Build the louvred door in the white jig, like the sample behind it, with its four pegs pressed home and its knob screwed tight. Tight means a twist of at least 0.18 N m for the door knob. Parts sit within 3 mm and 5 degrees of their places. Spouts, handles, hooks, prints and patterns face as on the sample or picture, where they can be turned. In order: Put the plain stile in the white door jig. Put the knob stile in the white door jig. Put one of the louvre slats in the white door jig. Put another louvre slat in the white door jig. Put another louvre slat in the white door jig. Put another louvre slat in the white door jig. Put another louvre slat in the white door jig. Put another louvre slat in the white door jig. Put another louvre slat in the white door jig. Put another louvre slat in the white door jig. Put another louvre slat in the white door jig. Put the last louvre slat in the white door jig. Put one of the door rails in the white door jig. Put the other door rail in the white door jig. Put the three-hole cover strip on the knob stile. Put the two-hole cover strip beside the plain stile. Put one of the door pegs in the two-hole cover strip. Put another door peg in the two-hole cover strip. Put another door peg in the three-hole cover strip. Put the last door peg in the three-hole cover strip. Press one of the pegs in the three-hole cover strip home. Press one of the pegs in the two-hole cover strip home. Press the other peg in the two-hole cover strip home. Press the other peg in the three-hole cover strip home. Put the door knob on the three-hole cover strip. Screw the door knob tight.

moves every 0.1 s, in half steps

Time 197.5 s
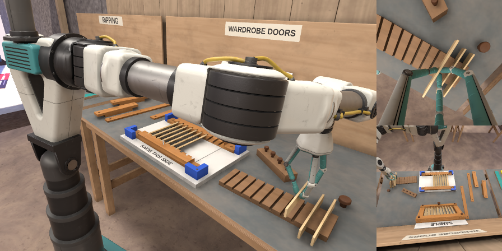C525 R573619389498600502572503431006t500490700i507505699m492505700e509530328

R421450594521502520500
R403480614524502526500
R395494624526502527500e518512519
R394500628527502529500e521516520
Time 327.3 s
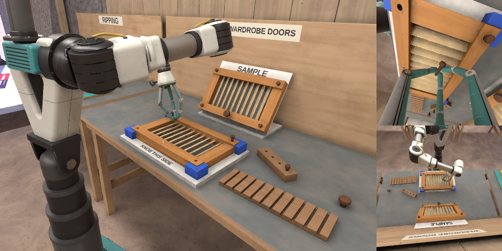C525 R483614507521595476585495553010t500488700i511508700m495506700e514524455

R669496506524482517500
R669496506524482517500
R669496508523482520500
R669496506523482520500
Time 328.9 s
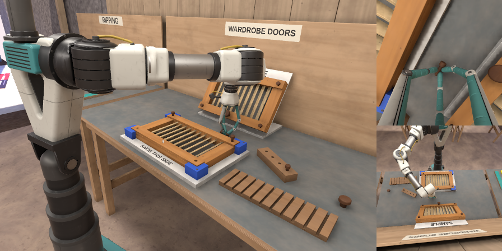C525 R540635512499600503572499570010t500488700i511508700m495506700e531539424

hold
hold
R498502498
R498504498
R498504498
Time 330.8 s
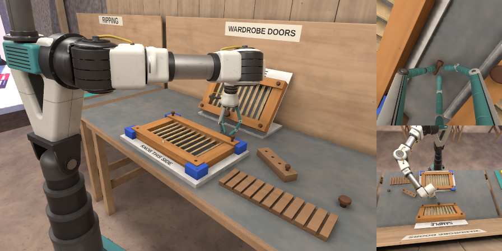C525 R540636511498600503572499570026t500482699i519511700m485509700e531540424

hold
R498482498t500498500i498498500m498501500
R498466498500502500500
R496458501500514500500
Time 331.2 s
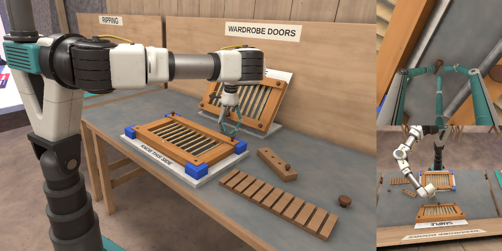C525 R540635511499600503572499570026t500481699i518510700m484509699e531539423

R492462502500530498500
R488474502501548496500
R486486503501562496500
R486494503501570496500
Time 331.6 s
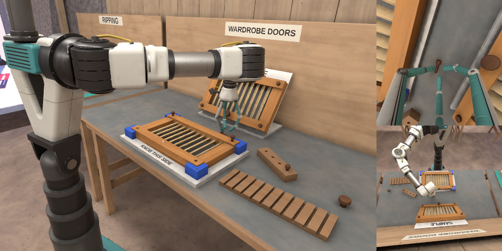C525 R539630512501600503585498552026t500480699i517509700m483510699e532536423

R487496505501572496500
R487496505499574494500
R485496505499574494500
R485496505499574494500
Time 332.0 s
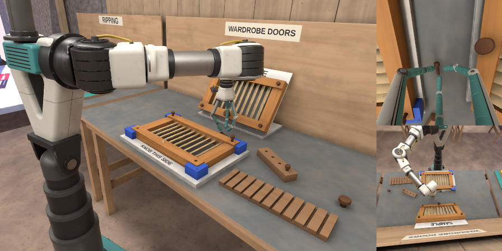C525 R537630513505600502599495514026t500480699i517509700m483510699e531536424

R485496505499574496500
R487496505497574496500e492496522
R487496505497574496500e491494526
R487498505497574495500
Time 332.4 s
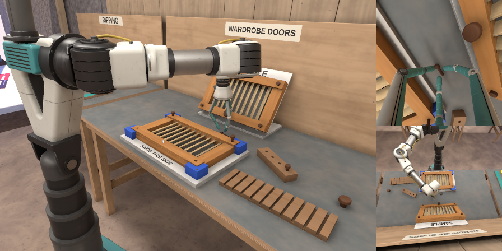C525 R536630513507600499597493478026t500480699i517509700m483510699e530535428

R489498504497572495500
R489496504497562496500
R491496504498548498500
R494496501498530498500
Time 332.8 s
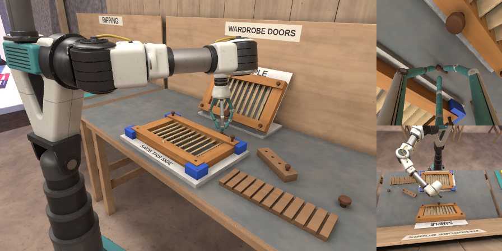C525 R534630514508600494580491441026t500480699i517509700m483510699e529534431

hold
hold
hold
hold
R498508500500502500500
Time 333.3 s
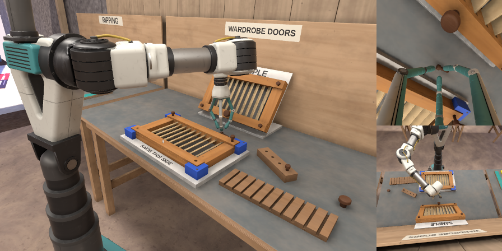C525 R534629514508599493576490436026t500480699i517509700m483510699e528534432

R498520500500504500500
R500528500
R500528498
R500526498
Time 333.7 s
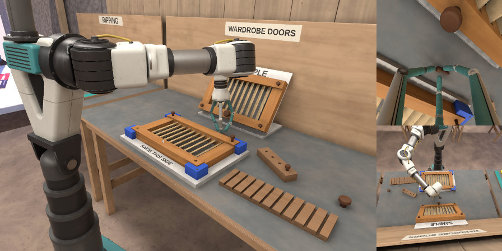C525 R534633514507599493575490434026t500480699i517509700m483510699e528536433

R500524498502500500500
R500516498
hold
hold
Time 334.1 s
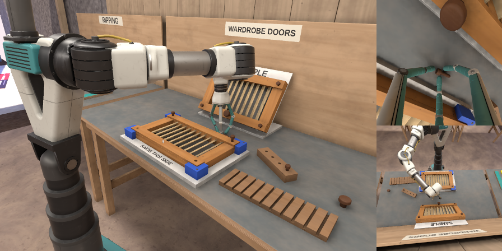C525 R535637514507600494575490434026t500480699i517509700m483510699e528538433

hold
Rt500502501i498499501m502498501
hold
R498498498t500502501i498499501
Rt500502501i497498500m503499500
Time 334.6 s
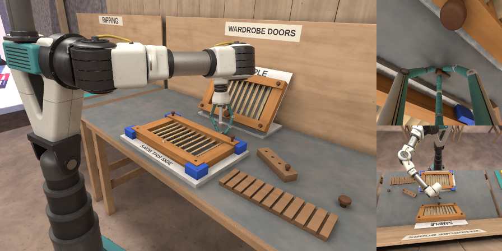C525 R535637514507600494575490434023t500482700i515509701m485508700e528538433

Rt500502501i496498500m503498500
R498500498t500502501i496498500m503498500
Rt500503500i496498499m504498500
Rt500505499i495498499m504498499
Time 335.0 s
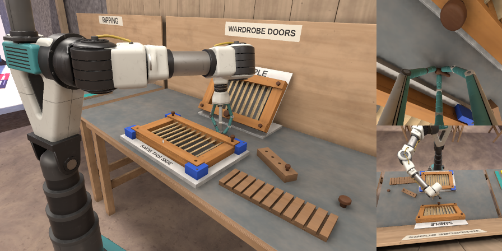C525 R534636514507600494575491434016t500484701i511506701m488507700e528538433

Rt500506498i495497499m504498499
Rt500507498m505497499
Rt500507498i495496498
Ri495495498
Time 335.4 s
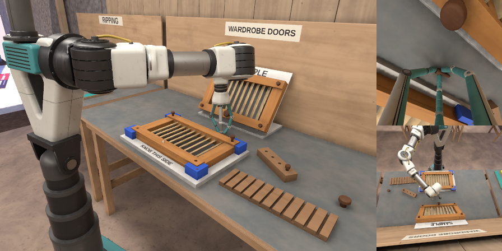C525 R535637514507600494575491434013t500486701i510506701m490506701e528538433

Rm505495498
hold
R498490498i495495498
R498470498
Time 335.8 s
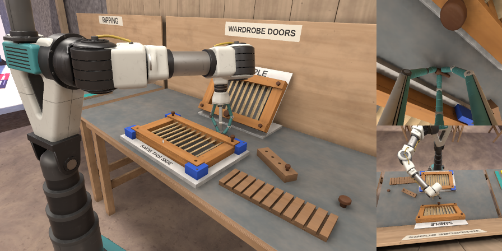C525 R535637514507600494575490434013t500486701i510506701m490506701e528538433

R498442498
R498412500
R494394493502500502500
R490386482506500507500
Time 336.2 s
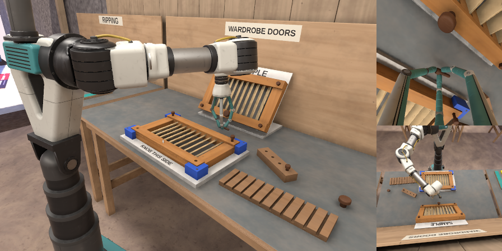C525 R535626514507600494575491434013t500486701i510506701m490506701e529533431

R482400453514500518500e527466415
R472432416527500531500e538492351
R463462383538500543500
R457484364543500550500
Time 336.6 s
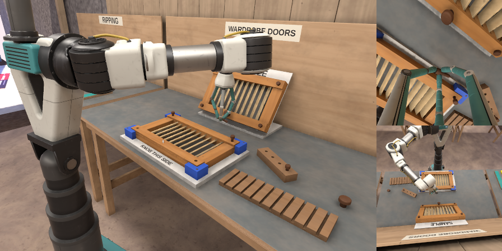C525 R530613504494600506575509434013t500486701i510506701m490506701e535529410

R454494356546500554500
R449498355548500555500
R449500355548500555500
R450502357548500553500
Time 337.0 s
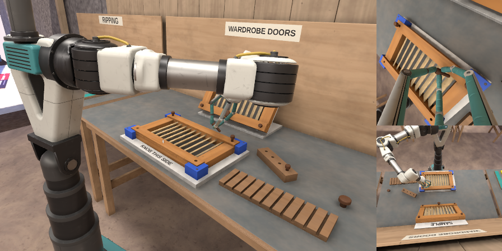C525 R522612485468591527568542440013t500486701i510506701m490506701e533537372

R450504357548502553500
R450506359548502553500
R453506363548502553500
R454508369547502551500
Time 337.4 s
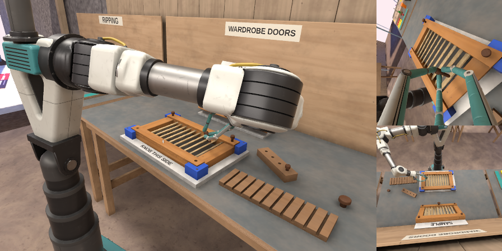C525 R511612460441563550547577458013t500486701i510506701m490506701e522536345

R457510380544502546500e456488436
R460514394539500541500e471498459
R465514411534500536500
R472512426528500529500
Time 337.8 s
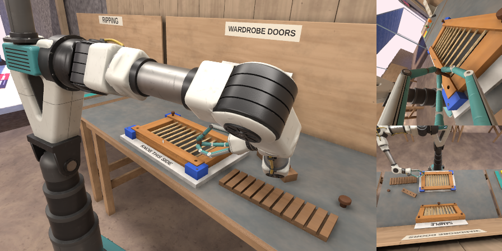C525 R505612444430538561528593475013t500486701i510506701m490506701e516534335

R478508445521500522500
hold
hold
R495500497
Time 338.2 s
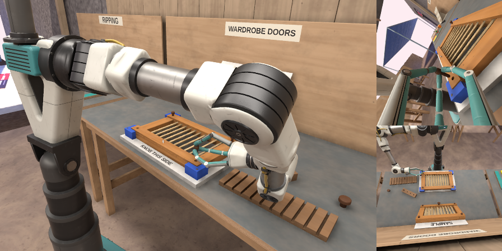C525 R502613436427522565516598486013t500486701i510506701m490506701e516534335

hold
R496498499
hold
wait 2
R494496501
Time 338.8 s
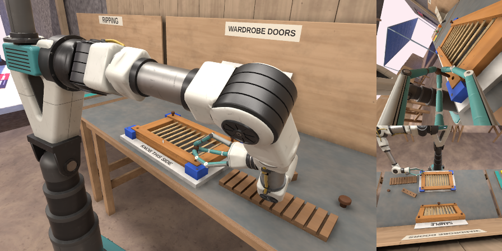C525 R502613436427522564516598486013t500486701i510506701m490506701e516534335

hold
hold
hold
hold
R498504498502500502500
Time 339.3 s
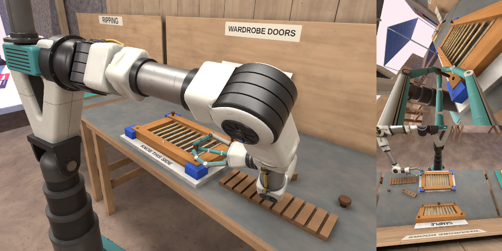C525 R502613436427522564516598486013t500486701i510506701m490506701e516534335

R500512498503500504500
R500518498505500505500
R500518498506500507500
R500516498
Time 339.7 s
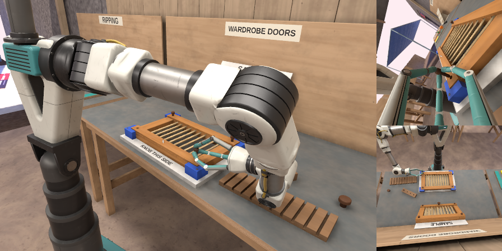C525 R502615436426518565513598488013t500486701i510506701m490506701e517536338

R498516498
R498514500
R498514500
R496516501
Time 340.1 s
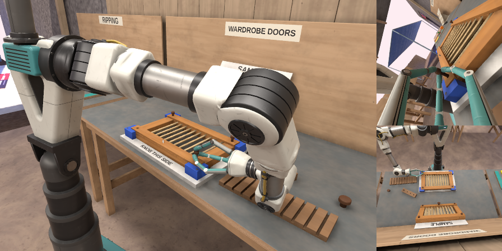C525 R502618436426517565512599489013t500486701i510506701m490506701e519537340

R496518501
R496514499
hold
hold
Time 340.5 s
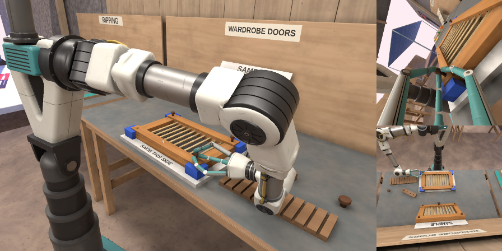C525 R502620436426516565512599489013t500484701i510504701m490505701e520538341

hold
Rt500498499i503502499m497502499
Ri502502499m498501499
Rt500498499m498502499
R498498500t500497500i504503501m496503501
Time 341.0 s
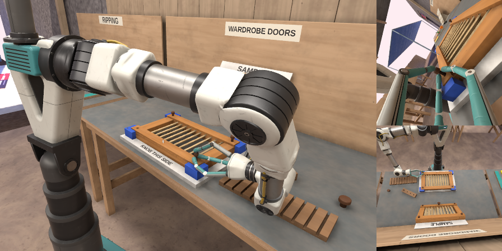C525 R502621436426517565512599489018t500481701i512506700m488506700e520538341

Rt500497500i504502501
Rt500496500
Rt500496500
Rt500499500i501501500m499501500
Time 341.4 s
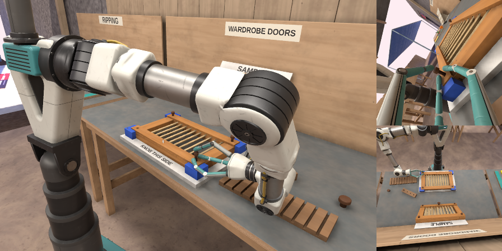C525 R502621436426517565512599489026t500477701i515508701m485508701e520538341

Rt500501499i501501499m498501499
Rt500502499i501501499
Ri501501499m499501499
Ri501501500
hold
Rm499501500
Rm499502501
Rm499503501
R498498498
Rm500503501
Rm500503500
hold
Rm501503499
hold
Rm500504499
R501496496t500502500i501501500m499501500
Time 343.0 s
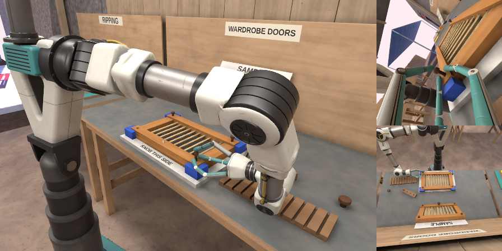C525 R502620436426517565512599488028t500477700i517510700m484509699e520538341

R506492491m498501501
R512480487500500498500t500502500
R512460487497500495500
R507448492487500484500
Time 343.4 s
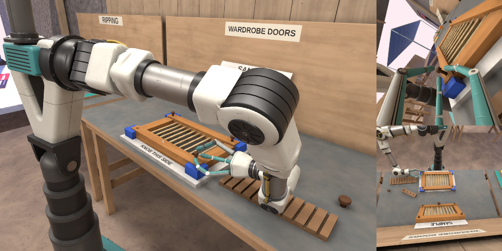C525 R504617434426519565514598487029t500480700i518510700m482510700e519537339

R498452498473500471500
R491462504460500457500
R488470509454500448500
R486474511450500445500
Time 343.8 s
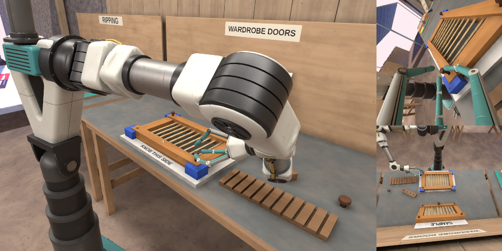C525 R503613434434548558536588468029t500480700i518510700m482510700e511529330

R484476513449500443500e472462473
R484476513449500443500
R484478513449500443500
R482482514449500443500
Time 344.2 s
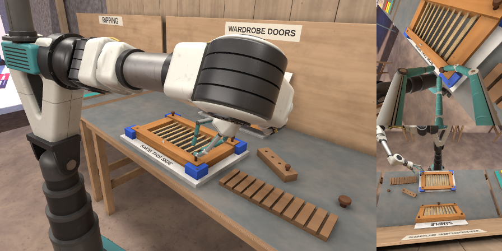C525 R502612435451576542557564449029t500480700i518510700m482510700e508523327

R481484516449500443500
R485484517449500443500
R491486516449500441500
R523490514456500448500
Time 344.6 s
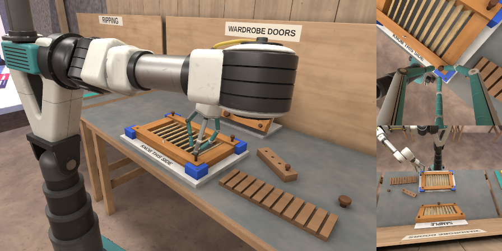C525 R501611435478596517573527437029t500480700i518510700m482510700e516525336

R567496509467500458500
R609500502478496472500
R632504495486494482500
R645506490492492491500
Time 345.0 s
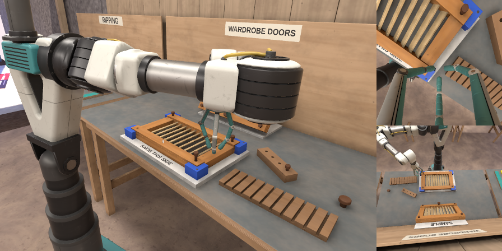C525 R517612436498600502577503436029t500480700i518510700m482510700e523532346

R653508489497492495500
R659508487499490496500
R661510487500490498500
R663510487500490498500
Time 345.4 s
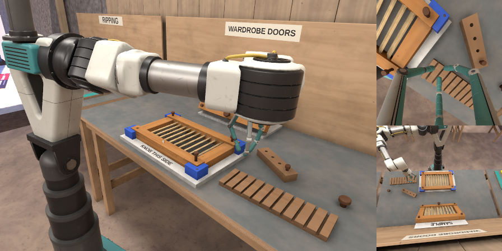C525 R546614434499600500580501441029t500480700i518510700m482510700e524533348

R663510489500490498500
R659510487500492498500
R651510489500492498500
R627516490499492496500
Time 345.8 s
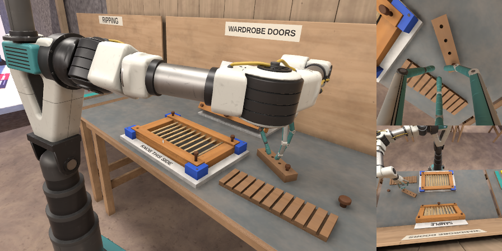C525 R572616432498600500583501445029t500480700i518510700m482510700e527537354

R591522493
R552522495
R524514497
hold
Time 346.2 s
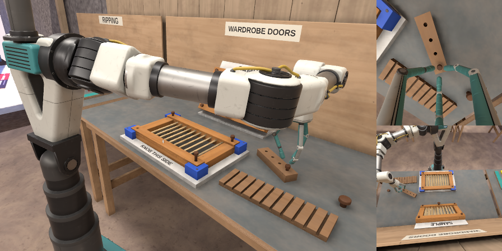C525 R582619432499600499584500446029t500480700i518510700m482510700e529540360

hold
hold
hold
R496510501
R496524501502500500500
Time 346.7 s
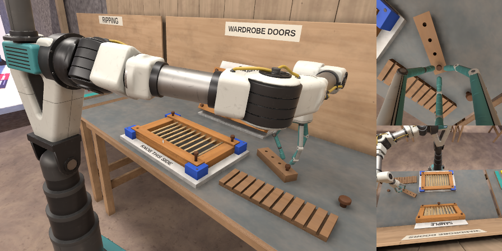C525 R582621432500600499584500446029t500480700i518510700m482510700e529540360

R496536501
R498538500
R498528500
hold
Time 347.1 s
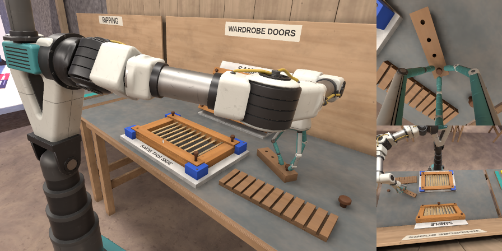C525 R582626432500600500584500446029t500480700i518510700m482510700e529542360

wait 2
R496496499
hold
Rt500503501i496498500m504498500
hold
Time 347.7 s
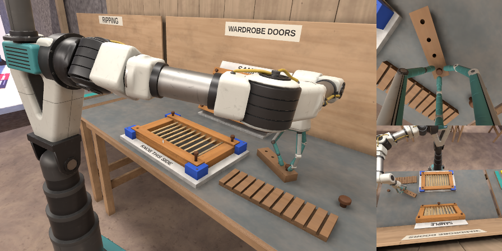C525 R582627432500600500584500446025t500481700i516509700m484509700e529542360

Rt500504501i496497500m505497500
Rt500505500i495497500m505497500
Rt500506499i495497499m505497499
Rt500506499i495497499m505497499
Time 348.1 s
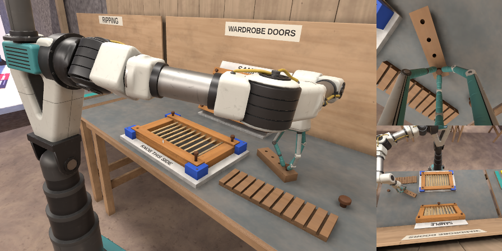C525 R582627432500600500584500446015t500486701i512507700m488507700e529542360

Rt500507498i494497498m506496498
Rt500508497
Rt500508497i494496498
hold
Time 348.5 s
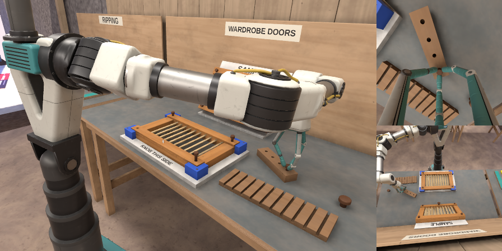C525 R582627432500600500584500446014t500488700i511508700m489507700e529542360

Ri495495498
Rt500507498
hold
hold
R498476500
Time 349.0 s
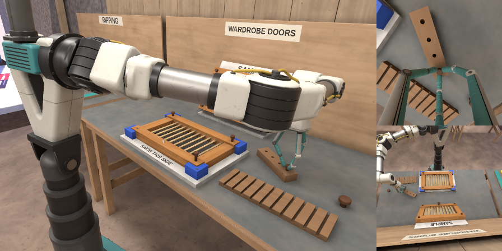C525 R582627432500600500584500446014t500488700i512508700m489507700e529542360

R498454500
R498422500
R492402502
R472392512
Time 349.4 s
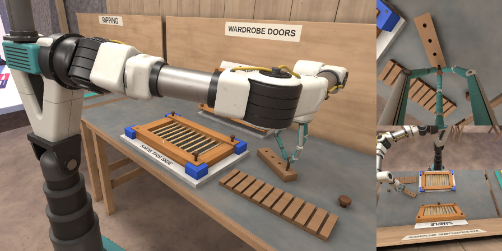C525 R582620432500600500584500446014t500488700i512508700m489507700e529540359

R442398526
R407426546
R378456560e503492504
R359480570e504498509
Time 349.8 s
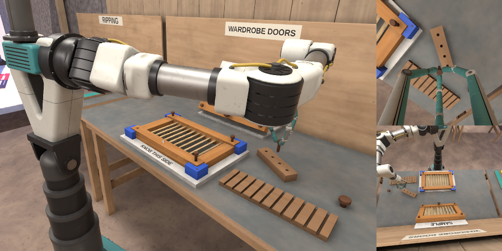C525 R570605438501600500584500446014t500488700i512508700m489507700e529538358

R350492574e508502521
R346496575
R344498575
R346498575
